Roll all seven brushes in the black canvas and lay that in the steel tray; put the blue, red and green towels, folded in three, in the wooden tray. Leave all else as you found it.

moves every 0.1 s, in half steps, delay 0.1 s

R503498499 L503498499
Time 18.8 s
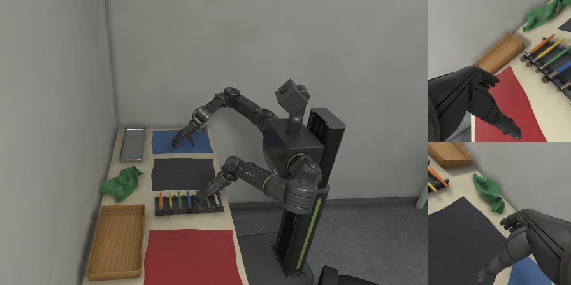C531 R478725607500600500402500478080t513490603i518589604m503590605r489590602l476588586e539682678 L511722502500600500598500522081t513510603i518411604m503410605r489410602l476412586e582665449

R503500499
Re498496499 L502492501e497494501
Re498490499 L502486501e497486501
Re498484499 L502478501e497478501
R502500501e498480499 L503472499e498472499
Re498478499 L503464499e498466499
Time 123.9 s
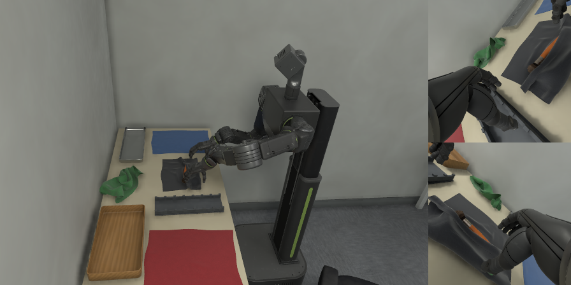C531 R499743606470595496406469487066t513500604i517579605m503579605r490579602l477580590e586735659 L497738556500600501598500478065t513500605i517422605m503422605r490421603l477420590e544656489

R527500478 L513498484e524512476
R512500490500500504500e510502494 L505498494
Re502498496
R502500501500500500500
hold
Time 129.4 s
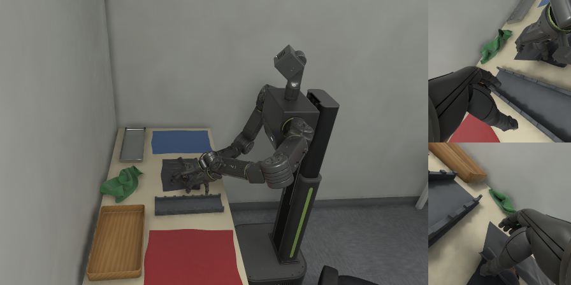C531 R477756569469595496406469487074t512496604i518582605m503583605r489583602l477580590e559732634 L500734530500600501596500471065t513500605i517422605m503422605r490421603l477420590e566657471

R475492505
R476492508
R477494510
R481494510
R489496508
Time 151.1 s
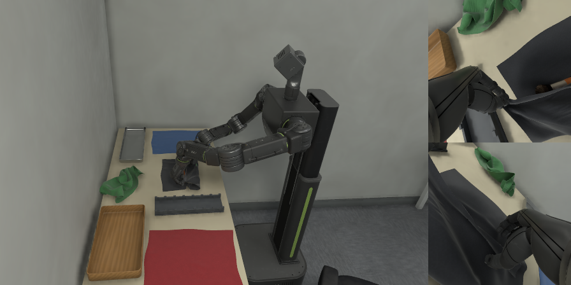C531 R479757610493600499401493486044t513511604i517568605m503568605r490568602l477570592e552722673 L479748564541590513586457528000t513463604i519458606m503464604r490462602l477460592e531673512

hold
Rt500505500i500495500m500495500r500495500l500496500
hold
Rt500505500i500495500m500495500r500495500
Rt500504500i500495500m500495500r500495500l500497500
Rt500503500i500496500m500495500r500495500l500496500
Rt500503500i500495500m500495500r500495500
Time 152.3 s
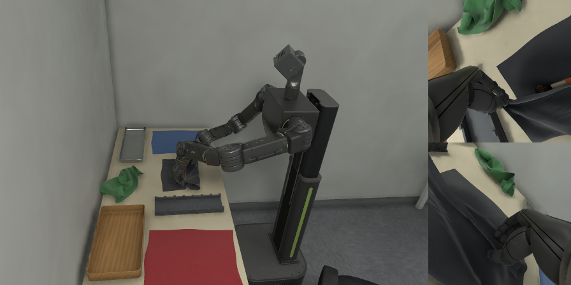C531 R480757610493600499401493486021t513521604i517555605m504553605r490554602l476559592e553722673 L479748564541590513586457528000t513463604i519458606m503464604r490462602l477460592e531673512

Rt500504500i500495500m500495500r500495500l501494500
Rt500504500i500495500m500495500r500495500l501494500
Rt500504500i500495500m500495500r500495500l500494500
Rt500504500i500495500m500495500r500495500l500494500
Rt500504500i500495500m500495500r500495500l500494499
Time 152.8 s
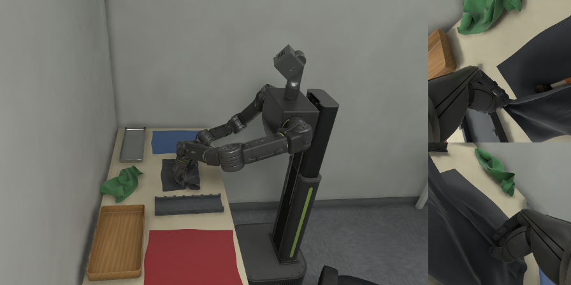C531 R480757610493600499401493486007t513526604i517547605m504546605r490546602l477550592e553722673 L479748564541590513586457528000t513463604i519458606m503464604r490462602l477460592e531673512

Rt500504500i500494499m500495500r500495500l500494499
Rt500505500i500494498m500495499r500495500l500494500
Rt499505500
Rt500506500m500498500
Rt500507499
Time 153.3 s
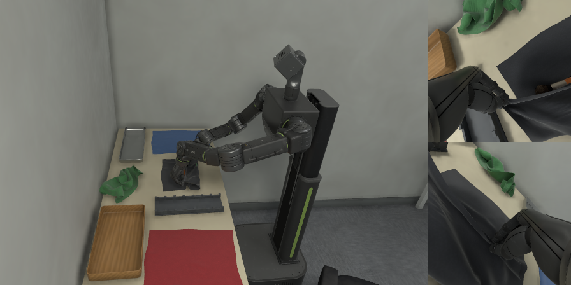C531 R480757610493600499401493486000t513530605i518541605m503539605r489539602l476541592e553722673 L479748564541590513586457528000t513463604i519458606m503464604r490462602l477460592e531673512

Rt500507499i500498499m500499499
Rt501515495i499494498m500495497
Rt503525489i498488495m501492496
Rt504532483i498483492m502490495
hold
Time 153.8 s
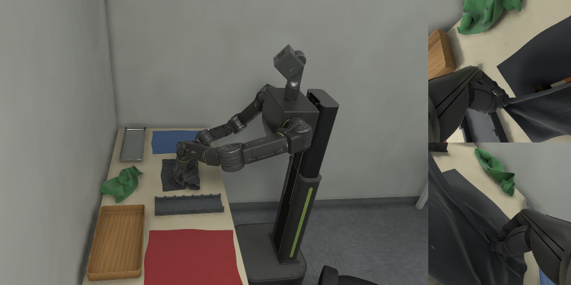C531 R480757610493600499401493486000t512533605i515542605m503539606r489538602l477540592e553722673 L479748564541590513586457528000t513463604i519458606m503464604r490462602l477460592e531673512

hold
hold
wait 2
R498498499499500497500 L498500499
R496496500501500494500 L496502498500502500500
R492494498500500491500 L494502499
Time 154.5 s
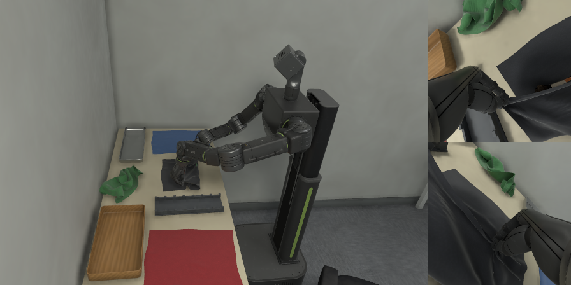C531 R479757610494600499401494486000t512535605i517542606m502539606r489538602l477540592e552722673 L479748564541590513586457528000t513463604i519458606m503464604r490462602l477460592e531674512

R492492498501500489500 L494502499501504498500
R490492497501500489500 L494502499
R492492498501500489500 L494504499501504498500
R492492498503500490500 L494504499501504498500
R492492498502500488500e473486491 L494502499
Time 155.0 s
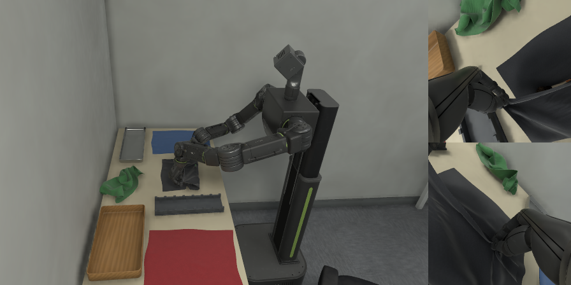C531 R477756610502600500401502486000t512535605i517543606m502539606r489538602l477540592e549721671 L477749564542590513586456526000t513463604i519458606m503464604r490462602l477460592e531674514

R492492498502500488500e471482494 L494502499501502498500
R489492499501500489500e471480496 L494502499501502498500
R489494499501500489500e471480496 L494504499501504498500
R491494500501500489500e471480496 L494504499501504498500
R492494498501500489500e474482493 L494504499
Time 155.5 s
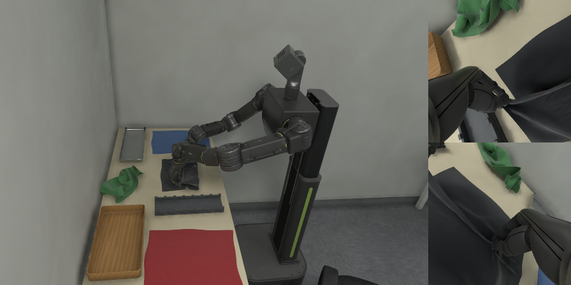C531 R475755609510599501402511486000t512535604i517543606m502539606r489538602l477540592e543718670 L475750564544589512586454523000t513463604i519458606m503464604r490462602l477460592e530675516

R492494498503500490500e475484491 L496502500501502498500
R492496498503500490500e475482491 L496502498501502498500
R492498498501500489500e473480495 L496504498
R492498498500500491500e475478496 L495504497501502498500
R491500500500500491500e478480495 L496504500
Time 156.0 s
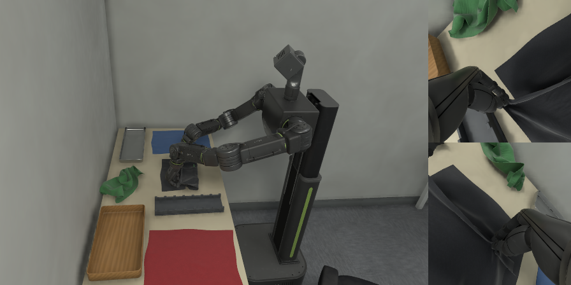C531 R473754609519598503403519486000t512536604i517543606m502539606r489538602l477540592e537714669 L474751564546588512586453521000t513463604i519458606m503464604r490462602l477460592e530677517

R492500498502500492500e479480493 L496504500498504499500
R492500498502500492500e478482491 L496504498
R494500499500500491500e481484490 L496504498500502500500
R492500498500500491500 L496504498501502498500
R492500498501500489500e481484488 L498504499
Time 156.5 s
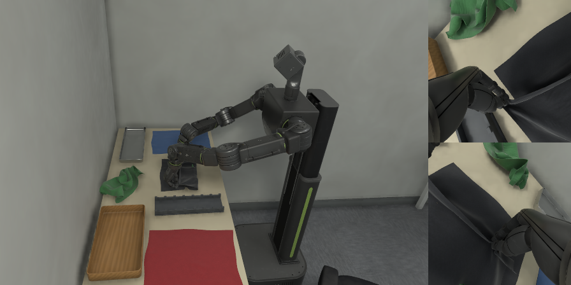C531 R471755609525597504404526487000t512536604i517543606m502539606r489538602l477540592e533709668 L472752564547588511586452520000t513463604i519458606m503464604r490462602l477460592e529678519

R492500498503500490500e480482487 L496504498
R493500501502500492500e479482489 L496504498500502500500
R492500498502500492500e482484486 L496504498
R492502498500500491500e482484486 L498504499501502498500
R492500498500500491500e483484484 L496504498501502498500
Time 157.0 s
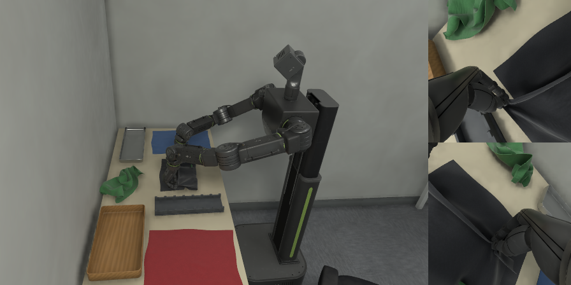C531 R469755609532594505406533487000t512536604i517543606m502539606r489538602l477540592e529706666 L471754563548587510585451518000t513463604i519458606m503464604r490462602l477460592e529679521

R494502499500500491500e483486484 L496504498
R494500499502500492500 L496504500500502500500
R495502497502500492500e484486483 L498504499500504500500
R495502497502500492500e483482484 L498506499
R496504498502500492500e483482484 L498506499500504500500
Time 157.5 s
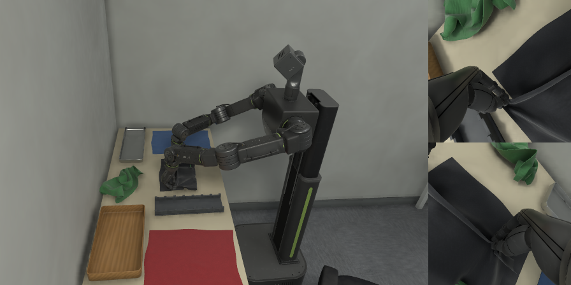C531 R468756608539592506409539487000t512536604i517543606m502539606r489538602l477540592e526703663 L469755563549587510585450517000t513463604i519458606m503464604r490462602l477460592e529680524

R496504498502500492500e485484485 L500506500
R498506499501500494500e487486486 L500506500500504500500
R497506501501500494500e488486485 L500506500
R497506501499500493500e488486485 L498506499500504500500
R498504499499500493500e486486484 L499506497
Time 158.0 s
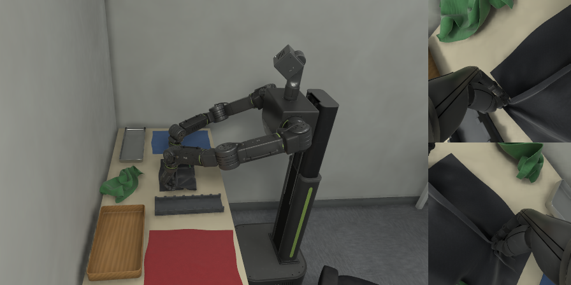C531 R467757608544589507411545488000t512536604i517544606m502539606r489538602l477540592e523700660 L469757563549587509585450514000t513463604i519458606m503464604r490462602l477460592e529681526

R496504498501500494500e487486482 L500506500500504500500
R498504499501500494500e487488482 L500506500
R498502499
R500500500501500498500
hold
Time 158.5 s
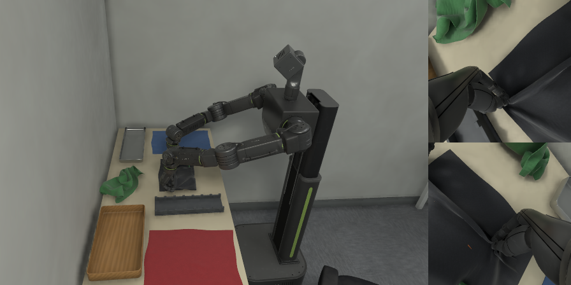C531 R466758608549587507414549488000t512536604i517544606m502539606r489538602l477540592e521697658 L468758563550586508586450512000t513463604i519458606m503464604r490462602l477460592e529682528

hold
hold
Rt503524487i499485493m502493495r500502500l500502500 Lt503477487i497516492m501504497r500498500l499498500
Rt502508495i500498498m501503498r499510501l499507501 Lt501493496i498503498m500493500r499490501l498493501
Rt500491500i501511500m501514499r498519502l499515501 Lt500511500i500488501m499482502r499483500l499484501
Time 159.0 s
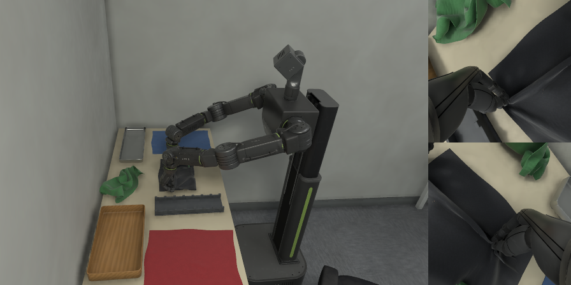C531 R466758608549587507414550488000t512536604i517544606m502540606r489538602l477541592e521697658 L468758563550586508586450512000t513463604i519457606m503464604r490461602l477460592e529682528

Rt500485501i501513500m501515500r500514500l500515500 Lt500517501i499487500m500483501r500487500l500483500
Rt500482502i500513499m501515500r501509499 Lt500519501i499486498m501483500r501492499l502488499
Rt500490501i500506500m501507500r501505499l501505499 Lt500510501i499493499m501492500r501494500
Rt500497500l501504499 Lt500503500i500498500r500496500
hold
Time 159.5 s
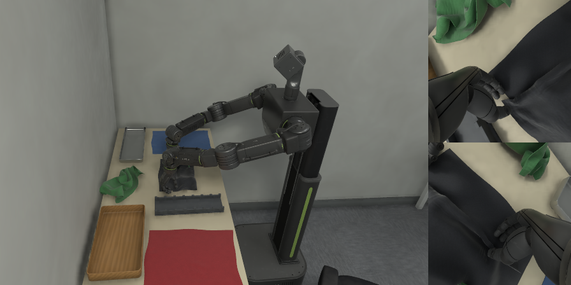C531 R466758608549587507414550488025t512520605i518558605m503558605r489556602l476557592e521697658 L468758563550586508586450512025t513479604i517442605m503442605r490444602l477441592e529682528

Lm500501500
Lm500501500
R500498500 L499498497
R494498499 L495498497
R488496496e489484483 L488496496
R484494496e486480479 L486494497499502502500
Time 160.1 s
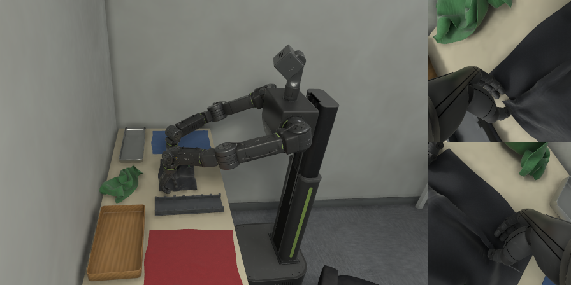C531 R465758608549587507414550488025t512521604i518558606m503558605r489558603l477560591e520697657 L467758563550586508586450513024t513479604i518442605m503443605r489442602l477441592e529683528

R484482496500500504500e486474493 L487484495499502506500
R489466499499500511500e487472511 L490466493499500511500
R498452499498500517500e491466534 L502452488499504515500
R510446498498500521500e495464547 L515446481499508520500
R524452497497500523500e501464555 L529450475500514522500
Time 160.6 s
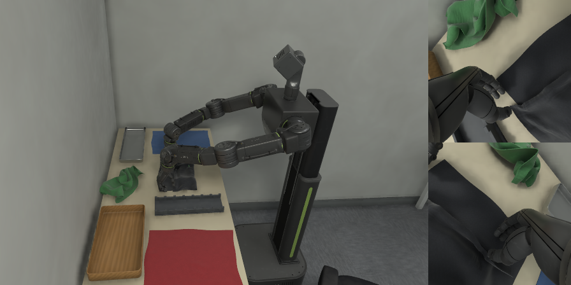C531 R462754608545589507412545488025t512521604i518558606m503558605r489558603l477560591e518691659 L464754562545589506588454512024t513479604i518442605m503443605r489442602l477441592e528680526

R534462495496500525500e504466556 L540458471501520523500
R541468495496500525500e509474552 L546464468501524523500
R546472495496500525500e513486548 L549468467501526523500
R546472495495500522500e516494542 L550470465502526522500
R545472496495500522500e516496538 L549470467502526522500
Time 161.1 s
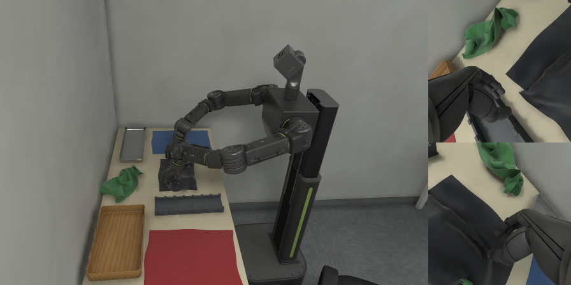C531 R468745607526596504405527487025t512521604i518558606m503558605r489558603l477560591e519684671 L471745555528596501596472498024t513479604i518442605m503443605r489442602l477441592e534671505

R543472495497500523500 L549470467502524522500
R540474496497500523500 L545472470502522522500e545480436
R536480496497500519500 L541476474502520517500
R528484499497500514500 L530482482502516513500
R516490499500500509500 L520488488501510507500
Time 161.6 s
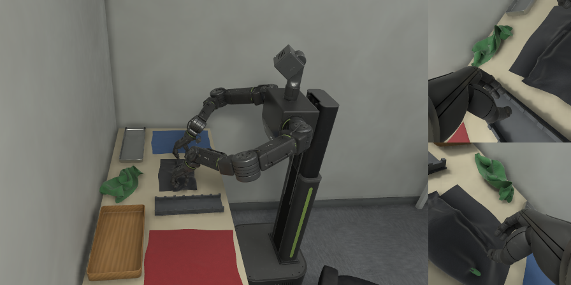C531 R476740606509600501401509486025t512521604i518558606m503558605r489558603l477560591e523684679 L481739548512599498597488480024t513479604i518442605m503443605r489442602l477441592e544667489

hold
hold
hold
hold
hold
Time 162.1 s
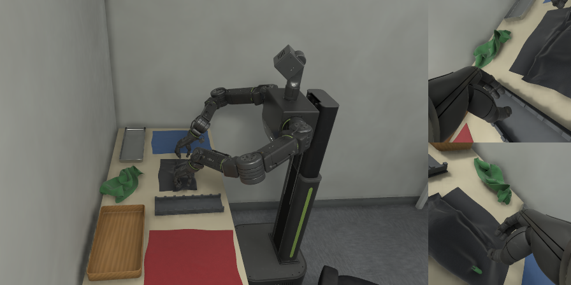C531 R478739605505600501401505486025t512521604i518558606m503558605r489558603l477560591e524684680 L483738547508600498597491476024t513479604i518442605m503443605r489442602l477441592e547666486

Rt500497500i500502500m500503500r500503500l500503500
Rt500492500i500508500m500508500r500508500l500508500
Rt500487500i500513500m500513500r500512500l500513500
Rt500484500i500516500m500516500r500516499l500515499
Rt500482500i500517499m500517500r500517500l500515497
Rt500482499i500515499m500518500r500517500l500513495
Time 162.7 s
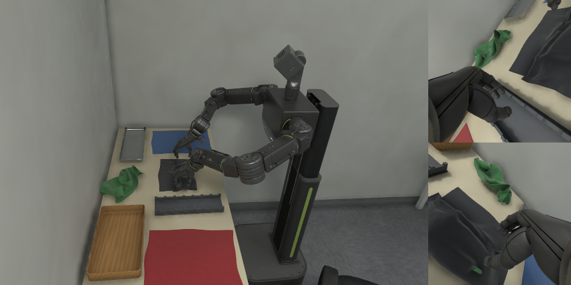C531 R478739605505600501401505486055t512506605i518574606m503574605r489574602l477577591e524684680 L483738547508600498597491476024t513479604i518442605m503443605r489442602l477441592e547666486

Rt500487498i500510499m500513499r501510500
Ri500507499m500507500r500507499l500506497
hold
Rm500501500r500503500
hold
hold
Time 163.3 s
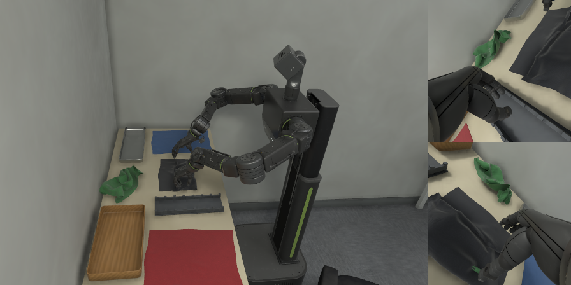C531 R478739605505600501401505486080t512490603i518589604m503590605r489590602l477588586e524684680 L483738547508600498597491476024t513479604i518442605m503443605r489442602l477441592e547666486

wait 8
R503500499
R499502493500500496500e492494489
R496504486501500489500e483484480
R492506480502500483500e477480470
R491506477503500481500e477484466
R491506475503500481500e478486461
